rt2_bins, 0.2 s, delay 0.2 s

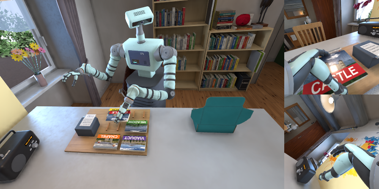R 540 -368 1035, 80 0 -60, 60 0 80, 66, tips 13 0 105, 18 78 105, 3 79 105. L 555 39 862, 20 -54 -82, -94 -35 0, 81, tips 13 17 100, 18 -96 99, 3 -96 101. Base. Camera 1065 527 1494, -72 -40 -57, -44 90 -8

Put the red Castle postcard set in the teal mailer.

0 128 128 128 128 128 128 45 128 128 128 128 128 128 128 128 128 109 160 130 128 128 128 0 128 128 128 128 128 128 128 128 128 128 128 128
